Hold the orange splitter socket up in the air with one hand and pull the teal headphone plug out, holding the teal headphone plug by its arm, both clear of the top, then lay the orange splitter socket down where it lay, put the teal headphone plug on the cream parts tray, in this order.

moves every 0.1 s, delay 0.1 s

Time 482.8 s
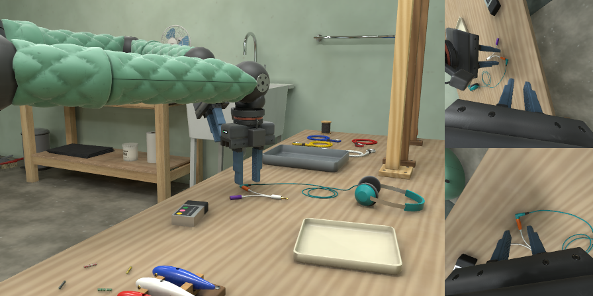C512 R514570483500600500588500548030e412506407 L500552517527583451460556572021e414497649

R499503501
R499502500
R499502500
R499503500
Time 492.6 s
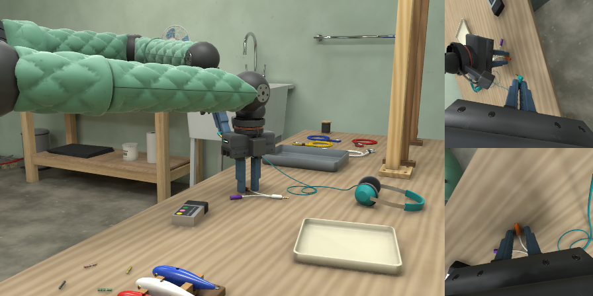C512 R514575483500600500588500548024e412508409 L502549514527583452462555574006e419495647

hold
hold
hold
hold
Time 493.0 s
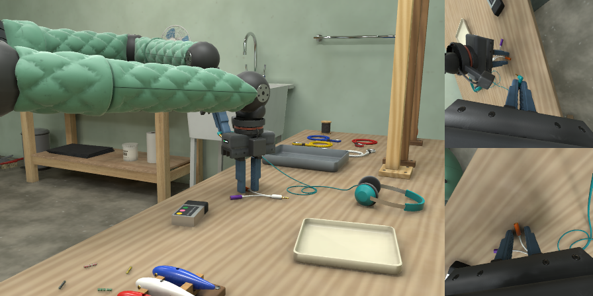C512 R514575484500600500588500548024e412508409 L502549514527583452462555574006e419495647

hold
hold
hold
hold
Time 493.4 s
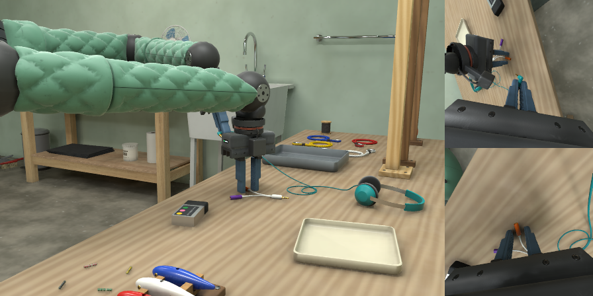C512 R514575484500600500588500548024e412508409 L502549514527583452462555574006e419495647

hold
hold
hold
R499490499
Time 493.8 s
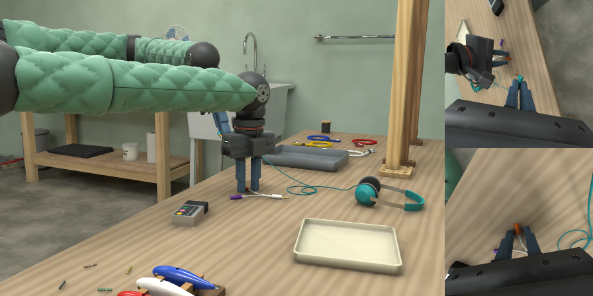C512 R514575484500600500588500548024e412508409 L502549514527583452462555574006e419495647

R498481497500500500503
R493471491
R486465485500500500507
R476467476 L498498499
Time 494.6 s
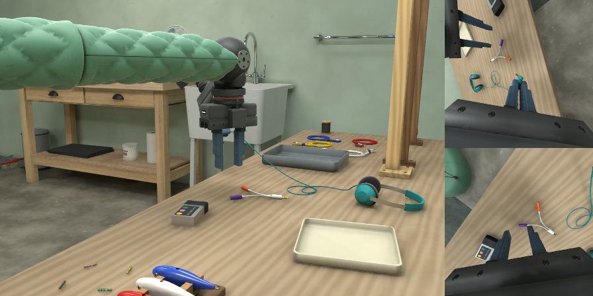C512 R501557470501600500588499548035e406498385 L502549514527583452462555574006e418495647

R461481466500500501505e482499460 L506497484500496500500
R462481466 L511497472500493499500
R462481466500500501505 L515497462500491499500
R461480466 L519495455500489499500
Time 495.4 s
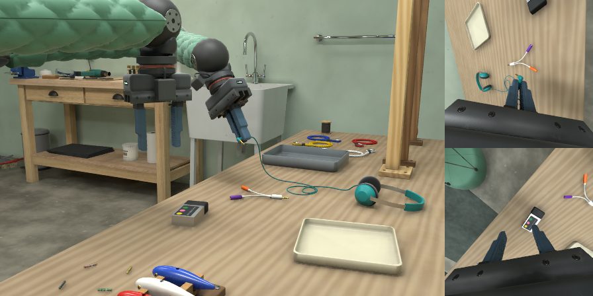C512 R470542442501600500587500548053e386492348 L514548488537583458446556563006e443487626

R483491487 L520495452500488499500
R491495493 L520495451500488499500
R497498498500500500503 L519496452500488499500e533491445
R499498500 L519497452499488499500e531492441
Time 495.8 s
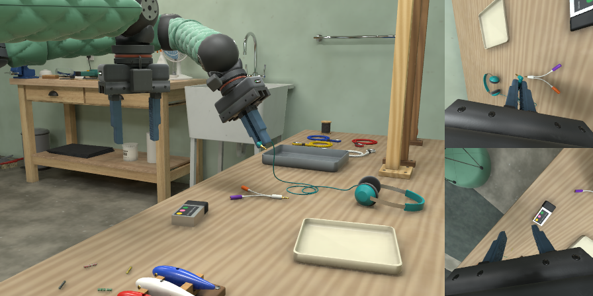C512 R463538436500600500588500548053e380491341 L523546467544583466436556553006e458482605

L519497453499489499500e527493442
R498498500 L518499455500490499500e524497442
L517501458500490499500e521501443
R498498500 L516504458499490499500e518502445
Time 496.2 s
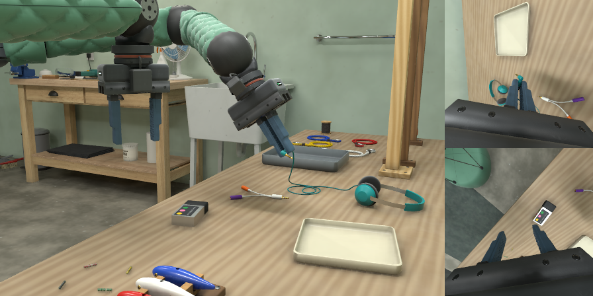C512 R463538436500600500588500548056e380491341 L532546447550582473429557541006e469478582

L515507460499491499500e515504447
L514510462500493500500e513508448
L513514465500494500500e511510449
L512518469500495499500
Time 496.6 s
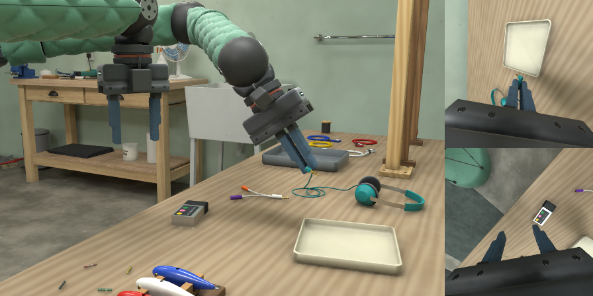C512 R463538436500600500588500548056e380490341 L539550429553582479424557531006e476478560

L511520471500496499500
R499498500 L510522474500496499500
L509523475500497499500
L507524478500498500500e503520463
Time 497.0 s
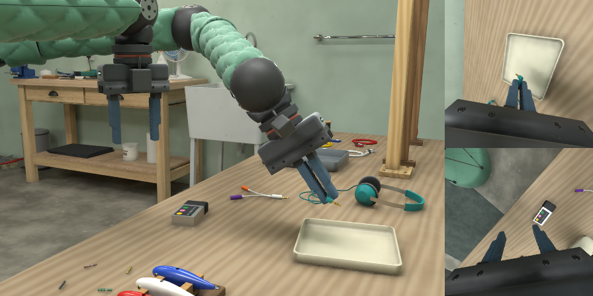C512 R463538436500600500588500548056e380490341 L544559417555582483422557526006e478483544

L506522482499498500500e501516469
Re501504501 L503518489
L500514495
L500504499500500499500
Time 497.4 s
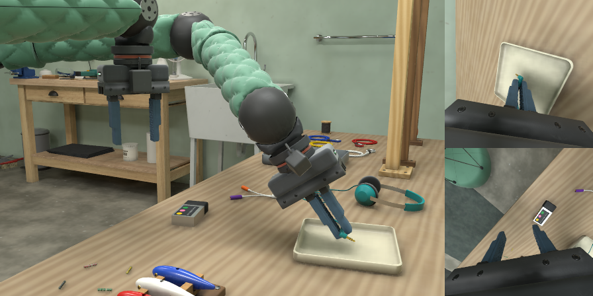C512 R463539436500600500588500548056e380491341 L547571409555582484421557523006e479488533

hold
hold
hold
hold
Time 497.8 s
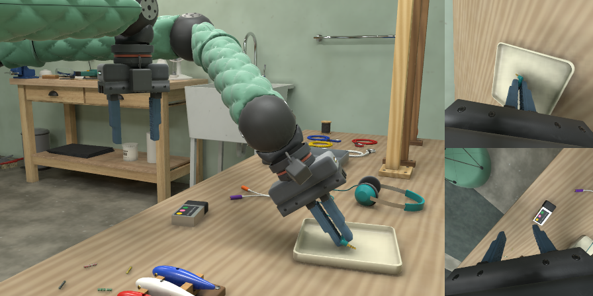C512 R463538436500600500588500548056e380490341 L548572408556582484422558523006e479488533

hold
L498498502
R499499501
hold
hold
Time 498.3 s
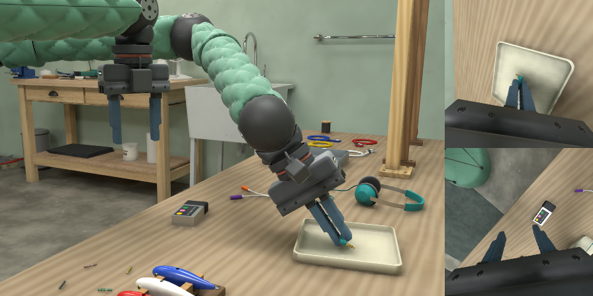C512 R463538436500600500588500548056e380490341 L547572409556582484422558523006e479488533

hold
L500497499500500500510
L501497499500500500508
hold
L499497500
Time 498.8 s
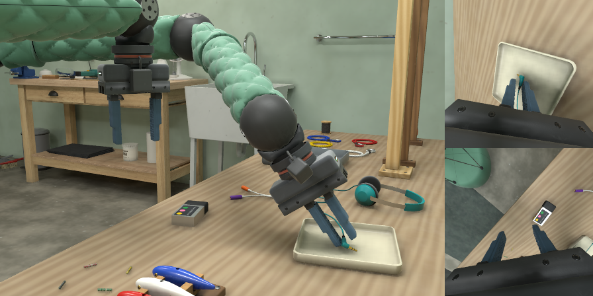C512 R463538436500600500588500548056e380490341 L548572409555582484422558523014e479488533

L496492501
L493485502500500500505
L489477503
L485470503500500500522
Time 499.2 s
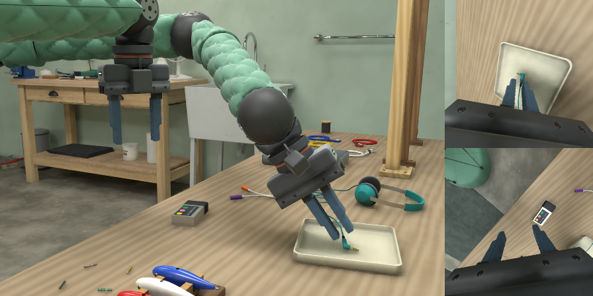C512 R463538436500600500588500548056e380490341 L547568409555582484422558523014e479487534

L481463504
L479460505500500500514e499486505
L480462505e498483505
L483466504501500500505
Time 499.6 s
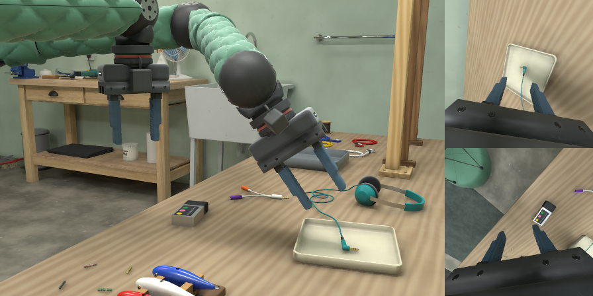C512 R463538436500600500588500548056e380490341 L539553411556582484422558523050e478481540

L487476503
L491484502
L495491501
hold
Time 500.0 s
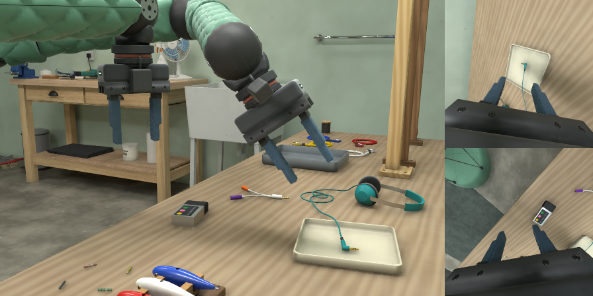C512 R463538436500600500588500548056e380490341 L534544413555582485422558524055e477475543

hold
hold
hold
hold
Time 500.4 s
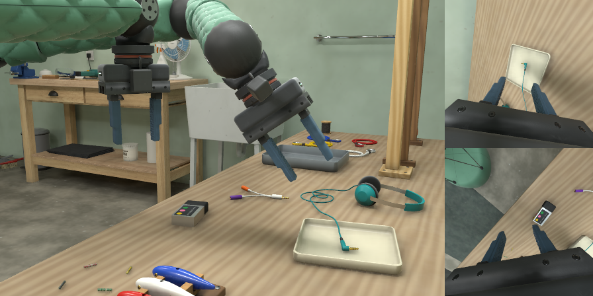C512 R463538436500600500588500548056e380490341 L534544413555582485422557524055e477475543

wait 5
L498498499
hold
hold
hold
hold
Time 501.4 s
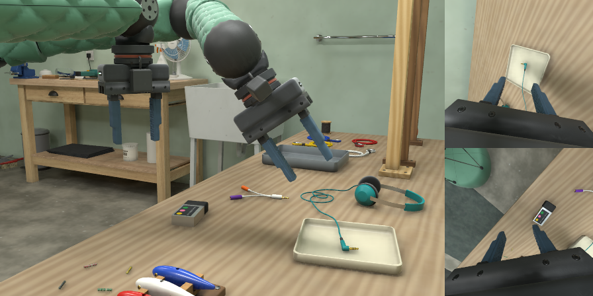C512 R463538436500600500588500548056e380490341 L534544413555582485422557524055e477475543

hold
hold
hold
hold
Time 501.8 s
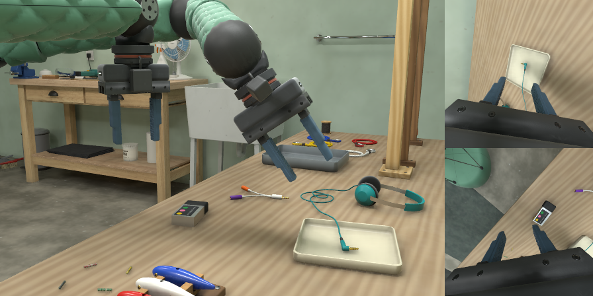C512 R463538436500600500588500548056e380490341 L534544413555582485422557524055e477475543

done
